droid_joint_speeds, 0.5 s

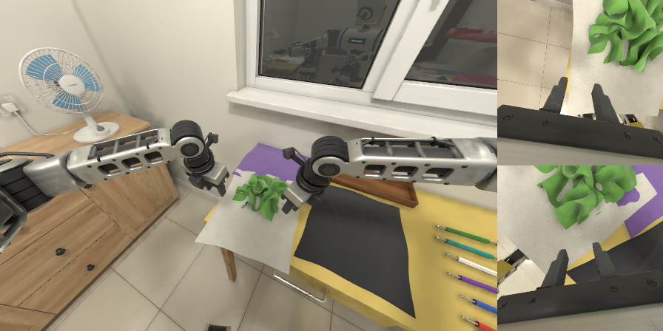R joints 88 38 -101 115 75 -69 32, 411 -91 893, 17 14 -98, 74 -67 3, 40. L joints 68 43 -75 112 67 -86 43, 442 136 900, 20 -10 -98, -39 -92 1, 40. Torso joints 411. Base. Head 5 42. Camera 123 7 1291, 74 6 -67, 9 -100 0

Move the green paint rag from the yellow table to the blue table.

[-0.04, -0.13, -0.04, -0.15, 0.07, 0.04, -0.65, 0.63, 0.01, -0.10, 0.00, -0.19, -0.01, -0.07, 0.48, 0.63, 0.001, 0.000, 0.000, 0.000, 0.00, 0.00]
